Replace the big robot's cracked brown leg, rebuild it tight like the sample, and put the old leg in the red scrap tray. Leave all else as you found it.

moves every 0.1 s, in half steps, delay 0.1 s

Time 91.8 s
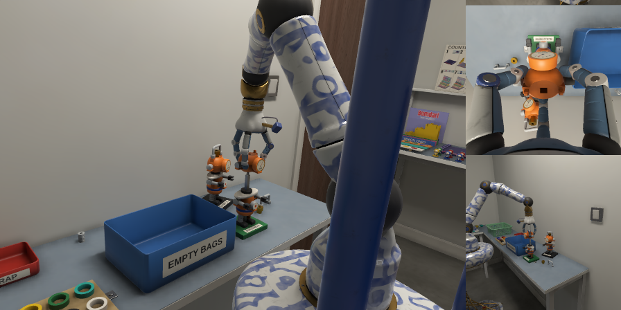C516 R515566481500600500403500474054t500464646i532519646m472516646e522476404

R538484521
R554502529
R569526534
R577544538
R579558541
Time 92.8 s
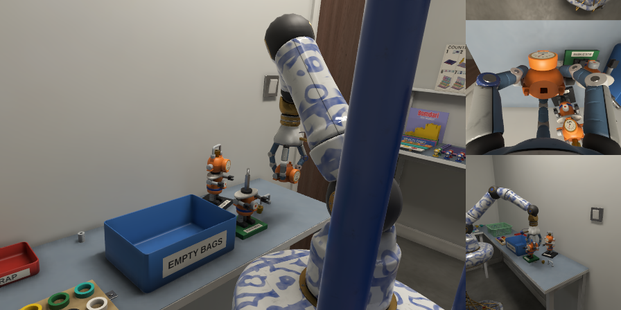C516 R547581498499600499403499474054t500464646i532519646m472516646e529487425

R574572541
R573572539
R567570538502500499500e534562552
R558568533e532562546
R540562524e525550534
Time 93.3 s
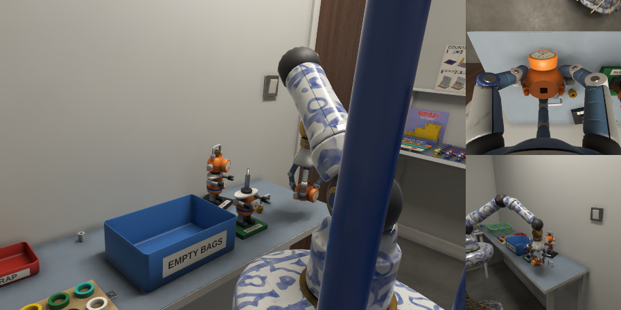C516 R566600509500600499403499474054t500464646i532519646m472516646e539502441

R524552514e516538523
R509538505
R501526502
R500514500i482493495m516491494
R500510500t500510498i486494497m512493496
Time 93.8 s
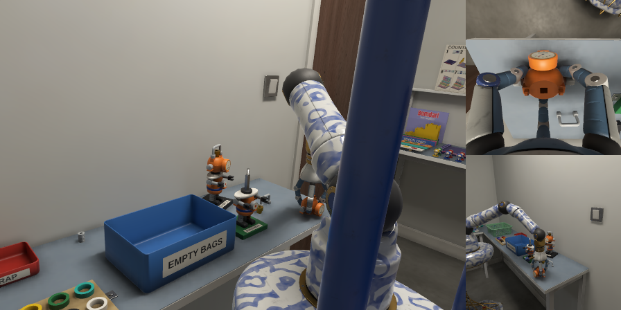C516 R572613513500600500403500474054t500464646i532519646m472516646e543512447

Rt500503499i495498499m504498499
Rt500499500i501500500m500501500
Rt500499500m499501500
Rt500498500i502500500m499501500
Rt500498500i502501500m499501500
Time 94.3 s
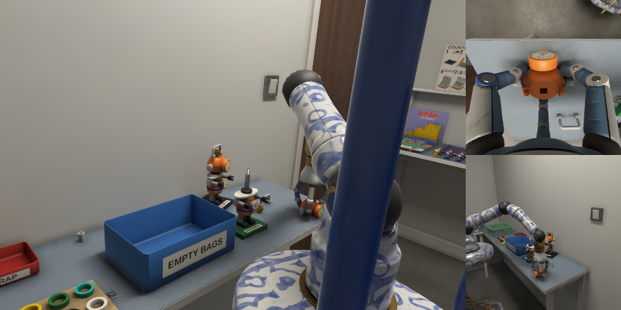C516 R572614513500600500403500474058t500463646i533520646m470517646e543512447

Rt500494500i505503500m494503500
Rt500491500i508504500m490506500
Rt500493500i506503500
hold
hold
hold
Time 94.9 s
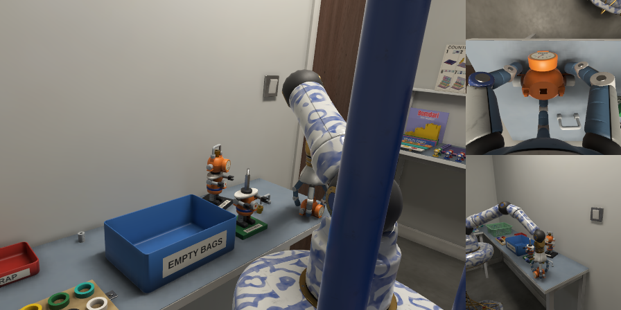C516 R572614513500600500403500474076t500454646i540523646m461523647e543512447

Rm499500500
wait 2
R500486500
R500472500
R500452500
R500440500
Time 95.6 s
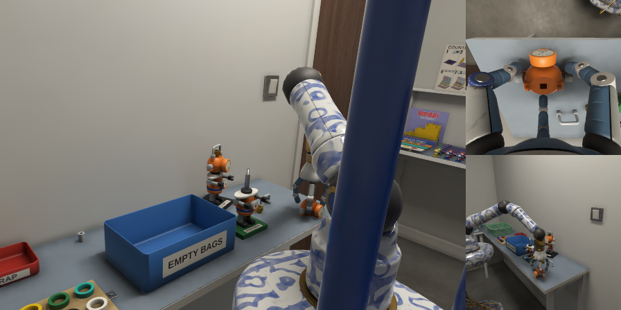C516 R572610513500600500403500474077t500453646i541523646m460523646e543511447

R492432496500506500500
R478430492500516500500t500503500i498499500m502499500
R452430482500528500500t500504500i495497500m505497500e461460467
R432430473500536500500t500502500i498499500m502499500e446458459
R420434467500540500500t500504500i495497500m505497500e444458453
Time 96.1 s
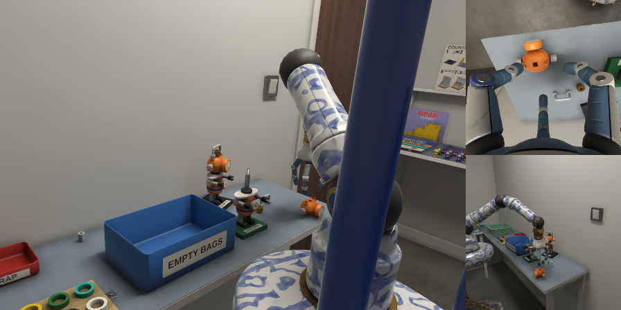C516 R565592510500600501401500488072t500456646i538522646m462522647e539501440

R417436467498540501500t500499500i501500500m499500500e449460449
R415438468498540501500t500499500i501500500e451464449
R414440467498540501500m498501500e453468448
R413440465500540500500
R413442462500540500500
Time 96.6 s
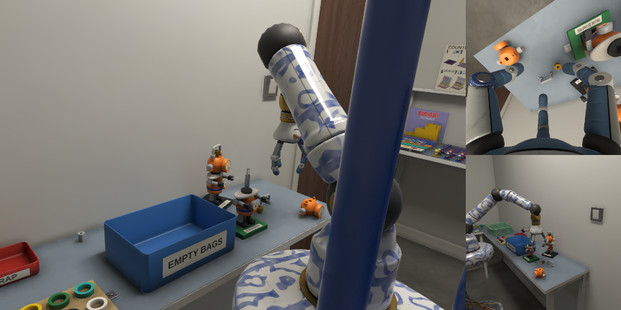C516 R543576501500600501403500525071t500456646i538521646m462521647e525490427

R412444461498542501500
R412452455498542501500
R418472446498542501500e462482440
R425492439498542501500
R446516449500536500500
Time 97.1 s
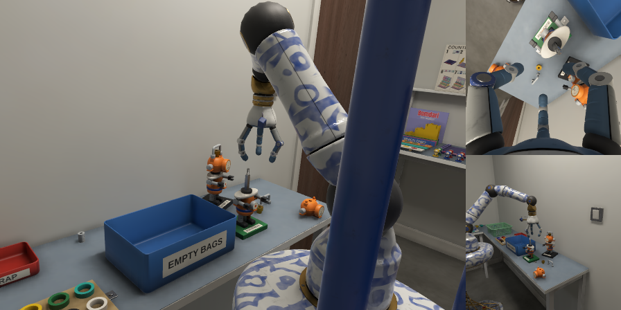C516 R521565488500600501419499559072t500456646i538522646m462521647e515483411

R467536465500526500500
R483556483
R493566495
R500556500
R500538500e489518512
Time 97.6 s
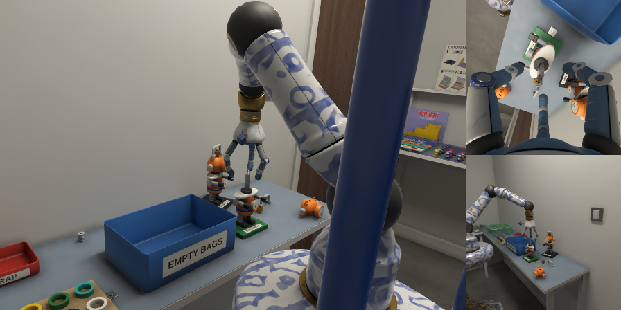C516 R514577482500600500429500571072t500456646i538522646m462521647e510484405

R502518499500500500500
hold
hold
hold
hold
R500512500
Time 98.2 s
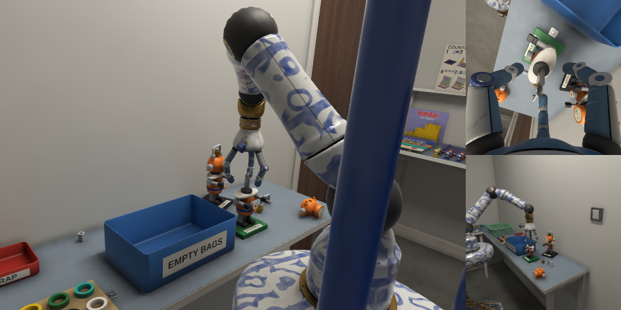C516 R514580482500600500429500571072t500456646i538522646m462521647e508486407

R500524500
R500538500
R500544500t500503500i498499500m503499500
R500536500t500505500i496498500m504498500
R500524500i496498500m504498500
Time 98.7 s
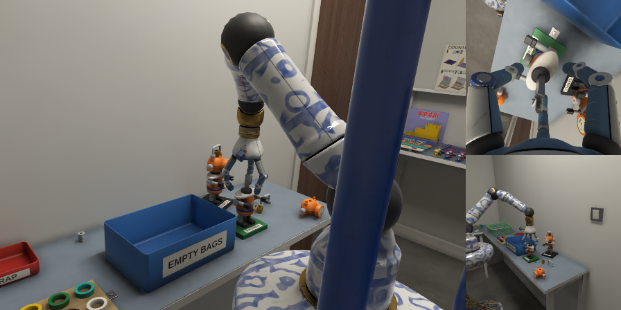C516 R514588482500600500429500571071t500456646i538521646m462521647e507489409

R500512500t500502500
R500504500t500502500i497498500m503498500
Rt500501500i498499500m502499500
Rt500502500i497499500m503498500
Rt500504500i496498500m504498500
Rt500505500i496498500m504498500
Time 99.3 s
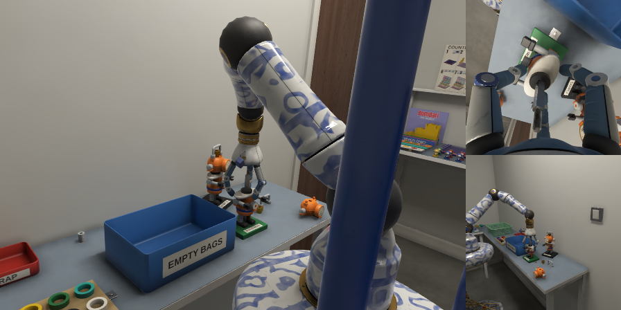C516 R514591482500600500429500571060t500461646i533519646m468519647e506490410

Rt500505500i496498500m504498500
Rt500501500i498499500m502498500
Rt500501499i498498499m503498499
hold
hold
Rt500502500
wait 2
R500494500t500504499i496497499m503496499
R500486500m504496499
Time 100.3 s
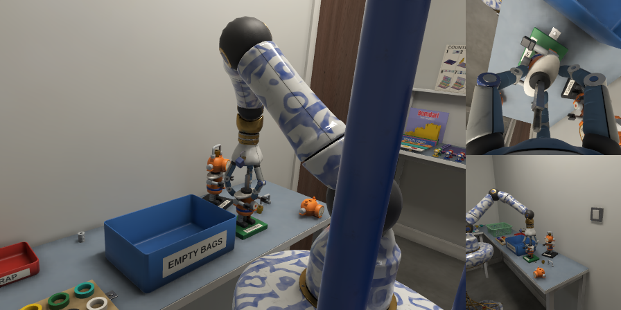C516 R514591482500600500429500571055t500464647i530518646m470518647e506490410

R502474499t500505499i495496499m505496499
R502462499
R500452500e503486485
R500450500m504495498
R500460500
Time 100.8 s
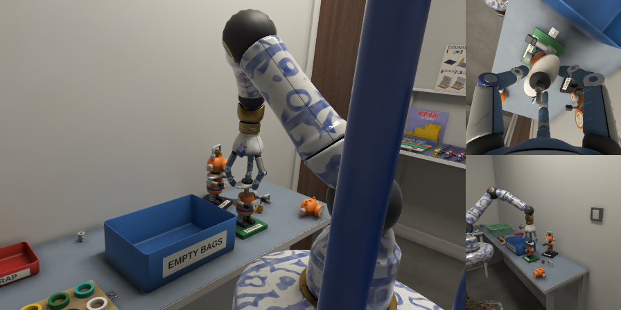C516 R514582482500600500429500571053t500465646i529518646m471518647e508487408

R500474500
R500488500
hold
hold
R502492499
R502482499
